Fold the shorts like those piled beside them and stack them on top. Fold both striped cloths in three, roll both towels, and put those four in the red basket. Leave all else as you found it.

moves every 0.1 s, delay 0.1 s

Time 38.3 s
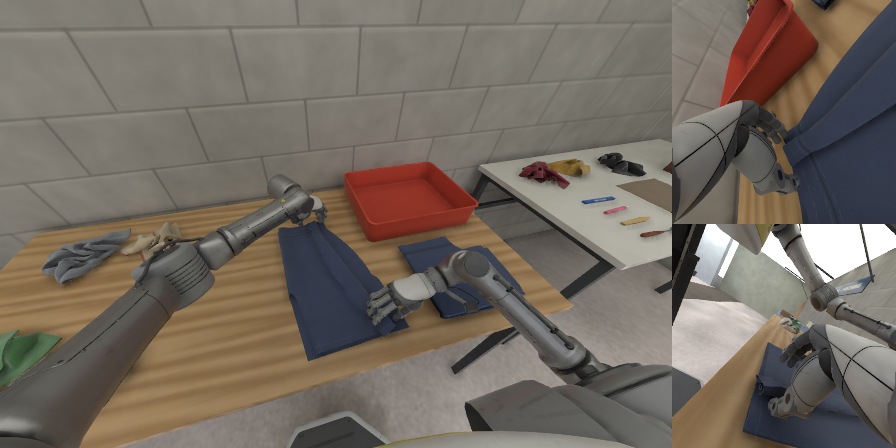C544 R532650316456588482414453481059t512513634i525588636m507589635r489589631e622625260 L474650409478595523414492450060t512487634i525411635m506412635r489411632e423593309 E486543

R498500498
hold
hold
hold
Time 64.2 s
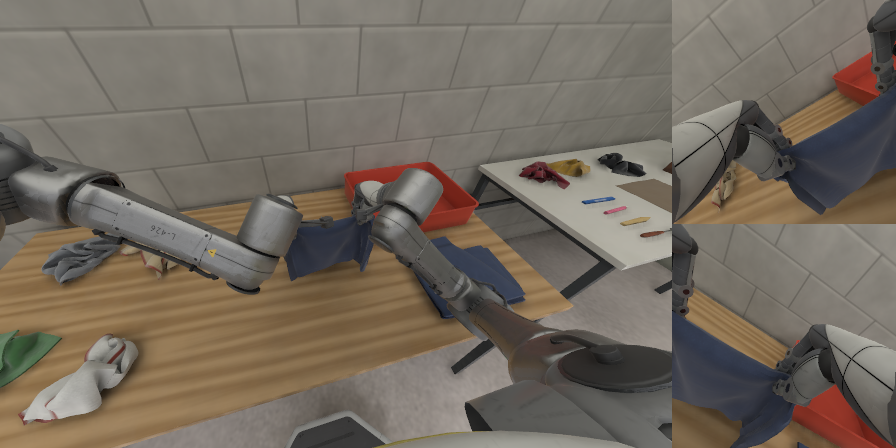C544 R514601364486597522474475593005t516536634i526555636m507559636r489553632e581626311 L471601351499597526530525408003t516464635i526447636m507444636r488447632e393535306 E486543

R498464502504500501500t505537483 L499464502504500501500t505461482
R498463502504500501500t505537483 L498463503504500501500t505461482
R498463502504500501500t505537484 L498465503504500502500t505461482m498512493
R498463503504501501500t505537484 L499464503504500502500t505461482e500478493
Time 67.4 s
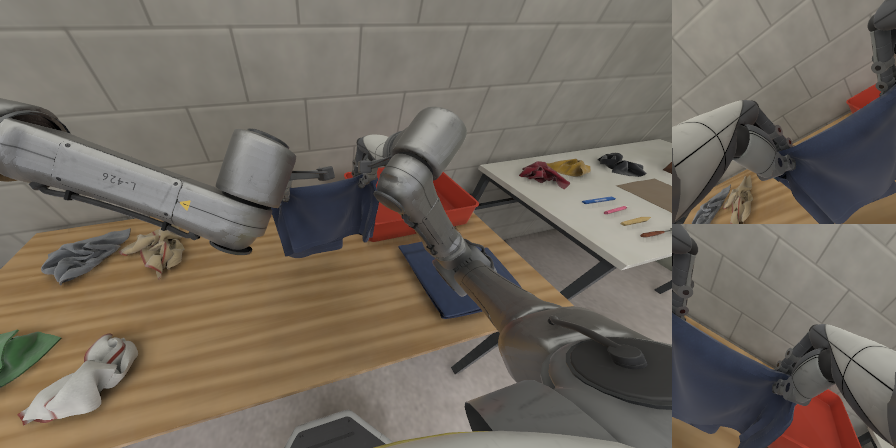C544 R513575367484594531476466591005t516536634i526555636m506559636r489553632e573611327 L470575354496594535529534411003t516464635i526446636m508444636r488447632e393519301 E486543

Rt505537483 Lt505461482
Rt505537483 Lt505461482
Rt505537483 Lt505461482
Rt505537483 Lt505461482
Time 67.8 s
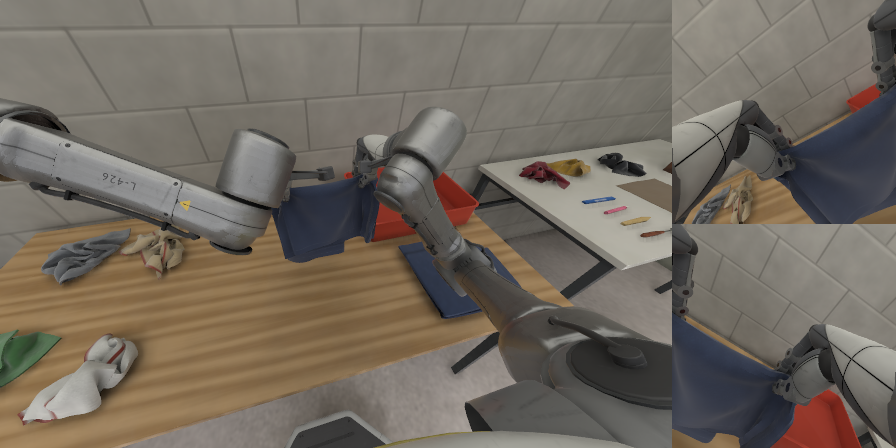C544 R513575367484594531476466591005t516536634i526555636m506559636r489553632e573611327 L470575354496594535529534411003t516464635i526446636m508444636r488447632e393519301 E486543

Rt505537483 Lt505461482
Rt505537483 Lt505461482
Rt505537483 Lt505461482
Rt505537483 Lt505461482
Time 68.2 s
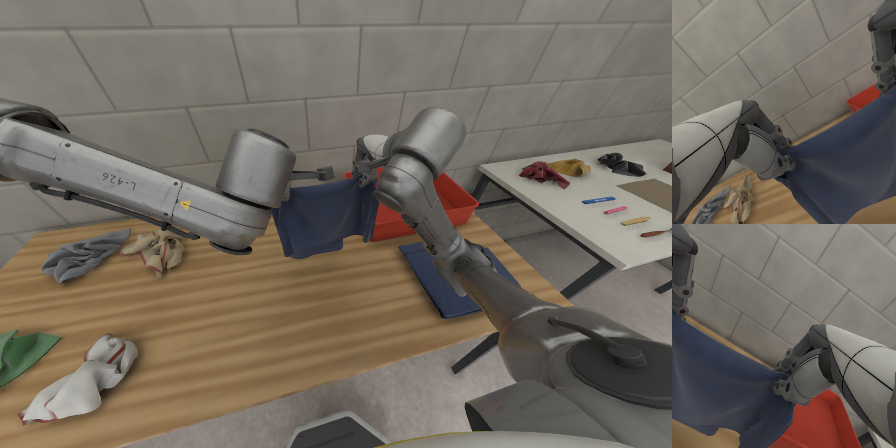C544 R513575367484594531476466591005t516536634i526555636m506559636r489553632e573611327 L470575354496594535529534411003t516464635i526446636m508444636r488447632e393519301 E486543

Rt505537483 Lt505461482
Rt505537483 Lt505461482
Rt505537483 Lt505461482
Rt505537483 Lt505461482 B499497500
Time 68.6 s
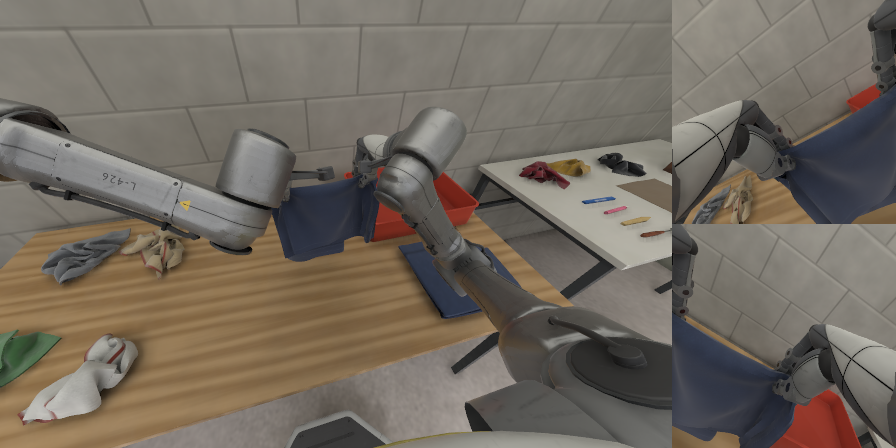C544 R513575367484594531476466591005t516536634i526555636m506559636r489553632e573611327 L470575354496594535529534411003t516464635i526446636m508444636r488447632e393519301 E486543

Rt505537483 Lt505461482 B496491500
Rt505537483 Lt505461482 B493482500
Rt505537483 Lt505461482 B490474500
Rt505537483 Lt505461482 B488467501
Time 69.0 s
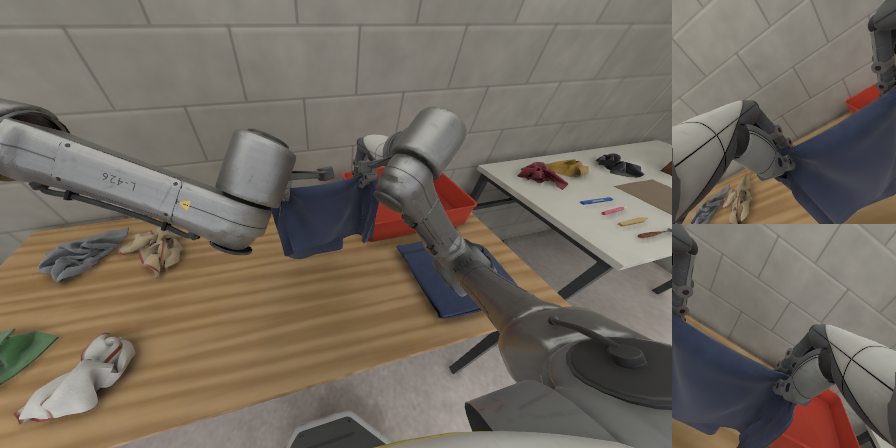C544 R514575367485594531475466591005t516536634i526555636m506559636r489553632e575611327 L470576354497594535529534411003t516464635i526446636m508444636r488447632e394519300 E486543

Rt505537483 Lt505461482 B485461501
Rt505537483 Lt505461482 B483454501
Rt505537483 Lt505461482 B480449500
Rt505537483 Lt505461482 B478444500
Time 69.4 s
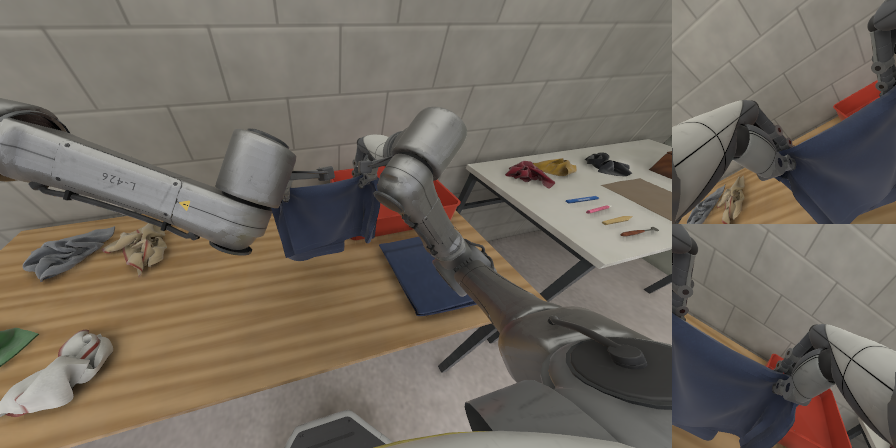C544 R514575367484594531476466591005t516536634i526555636m506559636r489553632e574611327 L470575354496594535529534411003t516464635i526446636m508444636r488447632e393519301 E486543

Rt505537483 Lt505461482 B477440501
Rt505537483 Lt505461482 B476435501
Rt505537483 Lt505461482 B475432501
Rt505537483 Lt505461482 B474431500
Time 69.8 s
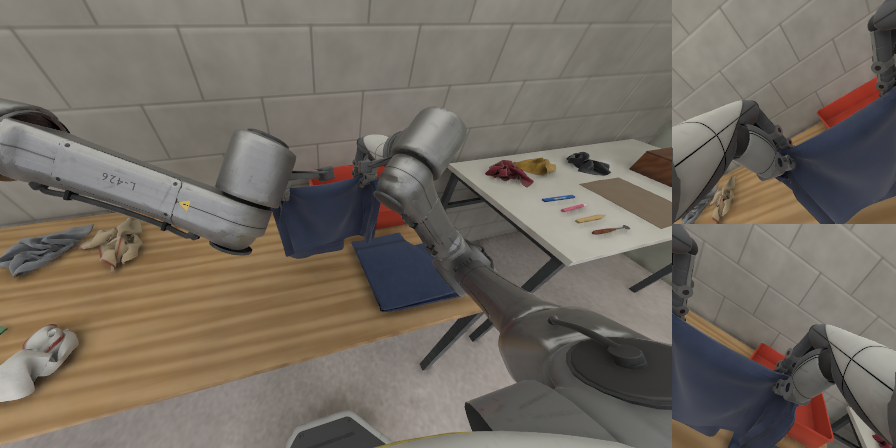C544 R514575367484594531476466591005t516536634i526555636m506559636r489553632e574611328 L470575354496594535529534411003t516464635i526446636m508444636r488447632e393519301 E486543

Rt505537483 Lt505461482 B473430501
Rt505537483 Lt505461482 B473430501
Rt505537483 Lt505461482 B474431501
Rt505537483 Lt505461482 B474433500
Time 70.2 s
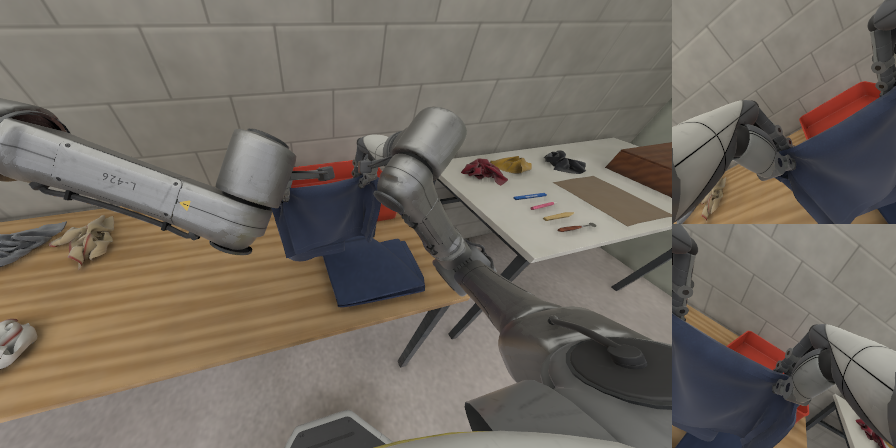C544 R513575367484594531476466591005t516536634i526555636m506559636r489553632e573611327 L470575354496594535529534411003t516464635i526446636m508444636r488447632e393519301 E486543

Rt505537483 Lt505461482 B475435501
Rt505537483 Lt505461482 B477439501
Rt505537483 Lt505461482 B478443501
Rt505537483 Lt505461482 B480448500
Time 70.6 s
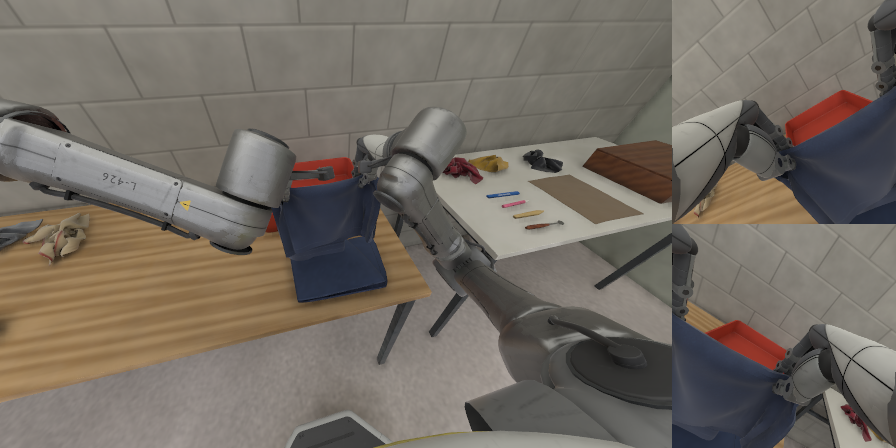C544 R513575368484594531476466591005t516536634i526555636m506559636r489553632e573611327 L470575354496594535529534411003t516464635i526446636m508444636r488447632e392519301 E486543

Rt505537483 Lt505461482 B482453500
Rt505537483 Lt505461482 B485459500
Rt505537483 Lt505461482 B487466501
Rt505537483 Lt505461482 B490473501
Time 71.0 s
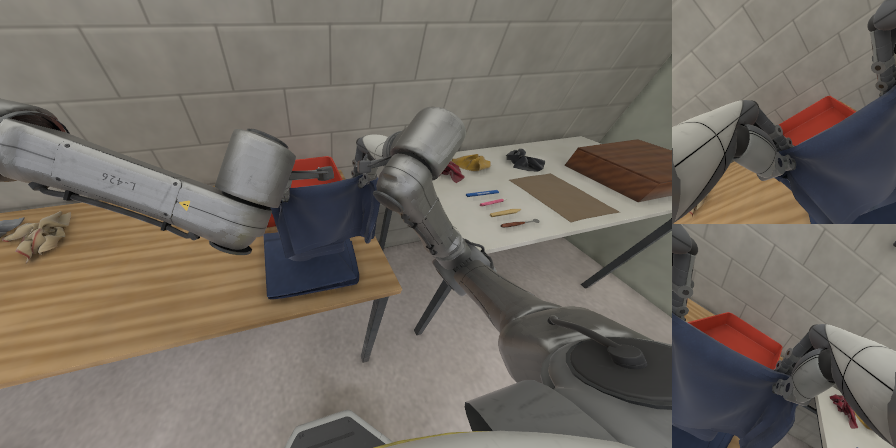C544 R513575368484594531476466591005t516536634i526555636m506559636r489553632e572611328 L469575354496594535529534411003t516464635i526446636m508444636r488447632e392519301 E486543

Rt505537483 Lt505461482 B492481500
Rt505537483 Lt505461482 B495488500
Rt505537483 Lt505461482
Rt505537483 Lt505461482
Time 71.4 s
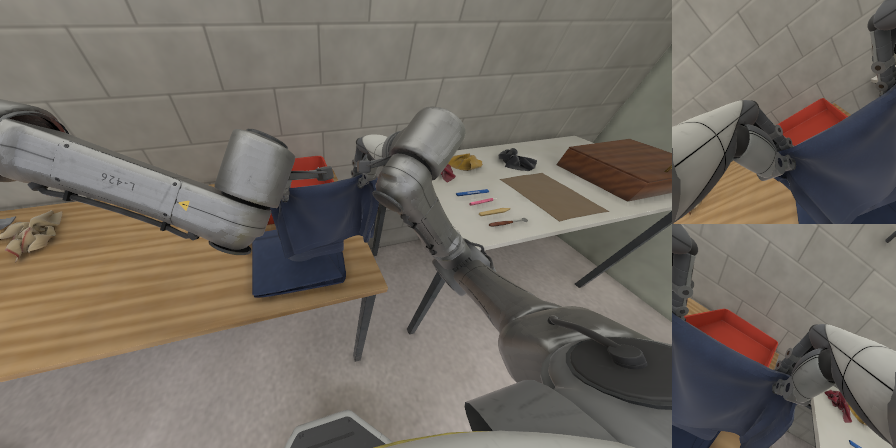C544 R513575368484594531476466591005t516536634i526555636m506559636r489553632e572611328 L469575354496594535529534411003t516464635i526446636m508444636r488447632e391519301 E486543

Rt505537483 Lt505461482
Rt505537483 Lt505461482
Rt505537483 Lt505461482
Rt505537483 Lt505461482
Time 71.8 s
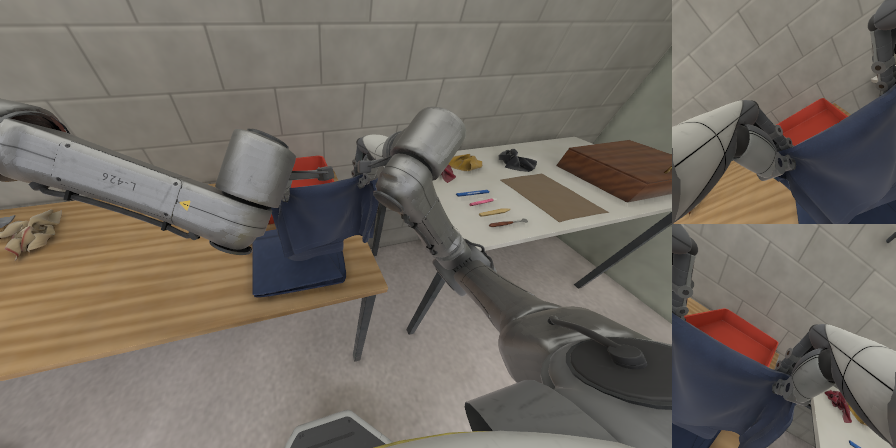C544 R513575367484594531476466591005t516536634i526555636m506559636r489553632e574611327 L470575354496594535529534411003t516464635i526446636m508444636r488447632e393519301 E486543

Rt505537483 Lt505461482
Rt505537483 Lt505461482
Rt505537483 Lt505461482
Rt505537483 Lt505461482
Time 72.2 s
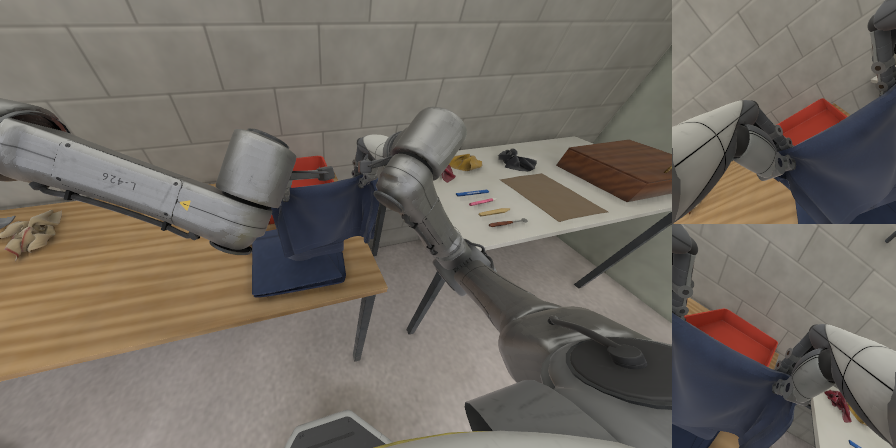C544 R513575367484594531476466591005t516536634i526555636m506559636r489553632e573611327 L470575354496594535529534411003t516464635i526446636m508444636r488447632e393519301 E486543

Rt505537483 Lt505461482
Rt505537483 Lt505461482
Rt505537483 Lt505461482
Rt505537483 Lt505461482
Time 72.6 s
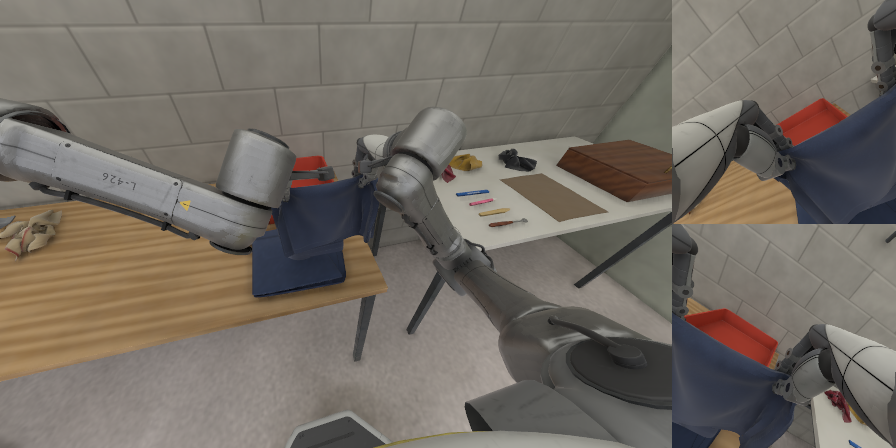C544 R513575367484594531476466591005t516536634i526555636m506559636r489553632e573611327 L470575354496594535529534411003t516464635i526446636m508444636r488447632e393519301 E486543

Rt505537483 Lt505461482
Rt505537483 Lt505461482
Rt505537483 Lt505461482
Rt505537483 Lt505461482
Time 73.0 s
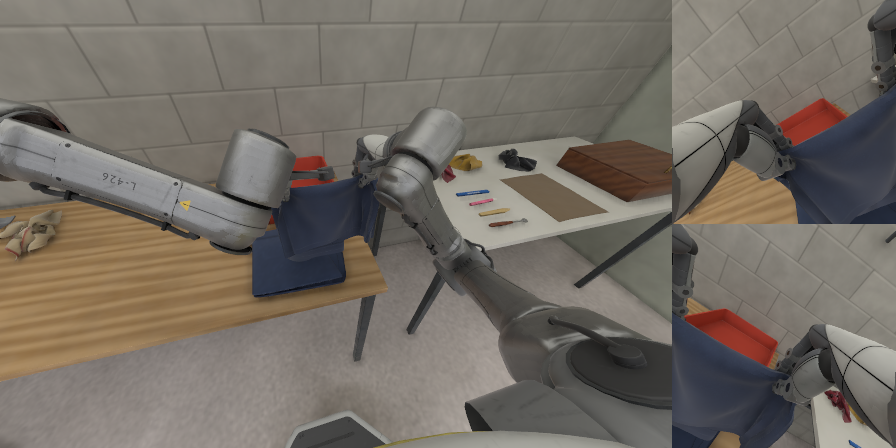C544 R513575367484594531476466591005t516536634i526555636m506559636r489553632e573611327 L470575354496594535529534411003t516464635i526446636m508444636r488447632e393519301 E486543

Rt505537483 Lt505461482
Rt505537483 Lt505461482
Rt505537483 Lt505461482
Rt505537483 Lt505461482
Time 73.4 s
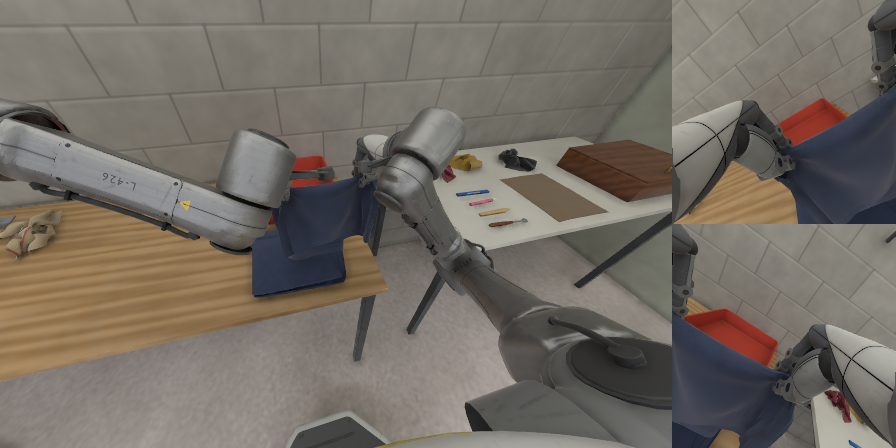C544 R513575367484594531476466591005t516536634i526555636m506559636r489553632e573611327 L470575354496594535529534411003t516464635i526446636m508444636r488447632e393519301 E486543

R498499500t505537483 L497499501t505461482
R489499508t505537483 L488499509t505461482
R479499517500501500500t505537483 L479499518500501500500t505461482
R473499521t505537483 L473499523t505461482
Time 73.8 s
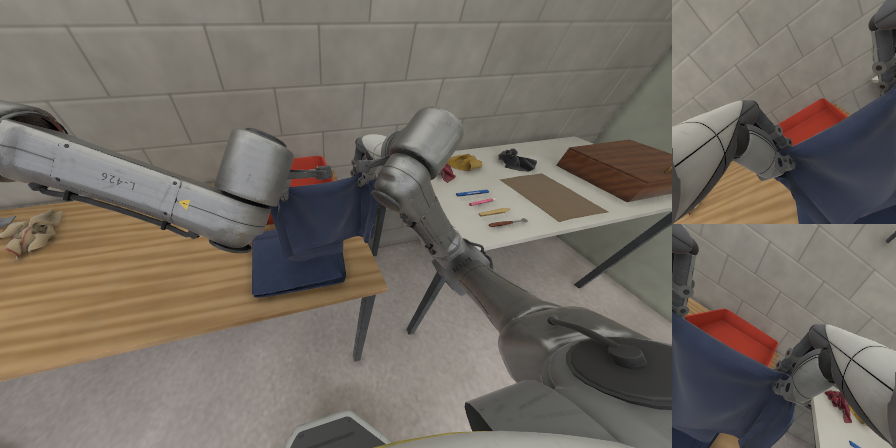C543 R512575369484594531476466591005t516536634i526555636m506559636r489553632e572611328 L468575356496594535529534411003t516464635i526446636m508444636r488447632e391519300 E486543

R472499521t505537483 L472500523t505461482e479507488
R474498521501501500500t505537483 L473499522501501500500t505461482e481506488
R476498521t505537483 L474498522501502500500t505461482e483505488
R476498520501501501500t505537483 L474498522t505461482e484506489
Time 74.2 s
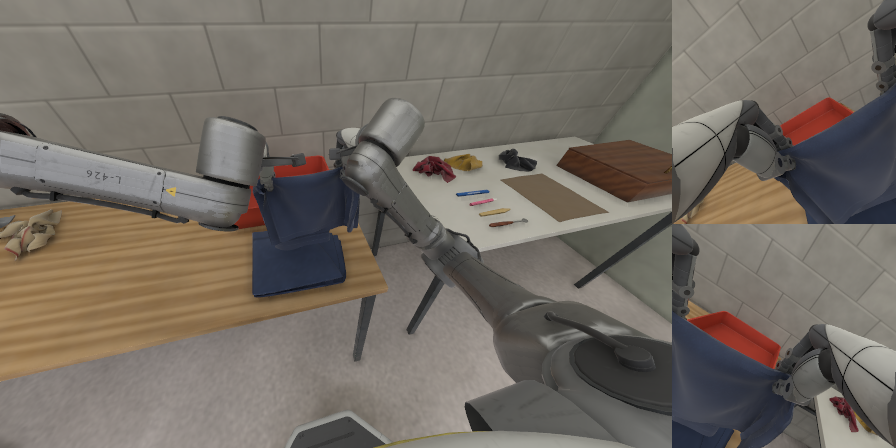C544 R501575378485594531477467591005t516536634i526555636m506559636r489553632e566607331 L457576366497594534528534410003t516464635i526446636m508444636r488447632e383522295 E486543

R474498520501501501500t505537483 L474499523t505461482e487506491
R474499521t505537483 L474499523501501500500t505461482
R475499521501501500500t505537483 L474498523t505461482
R475499521t505537483 L474498522500501499500t505461482
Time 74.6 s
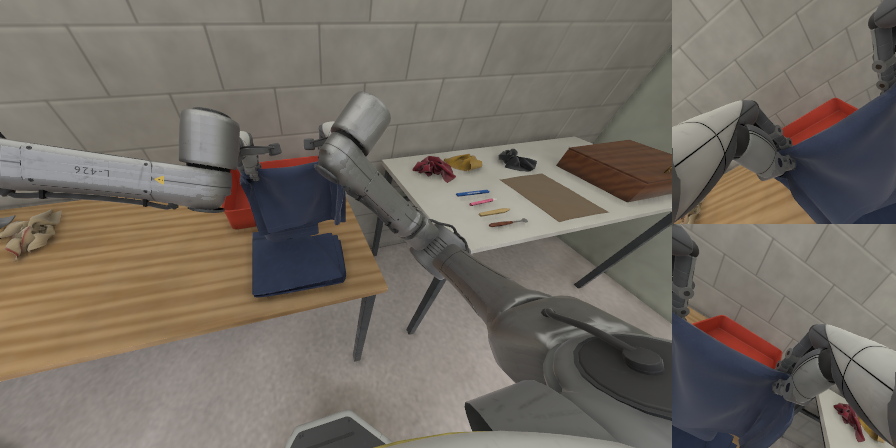C544 R491575387485594531478466592005t516536634i526555636m506559636r489553632e559604334 L447576376497594535527534410003t516464635i526446636m508444636r488447632e378523291 E486543

R477498521501501501500t505537483 L477498522500501499500t505461482
R484498521t505537483 L483499522501501500500t505461482e499505501
R492499520t505537483 L491499521t505461482e505503506
R496499520t505537483 L496499521t505461482
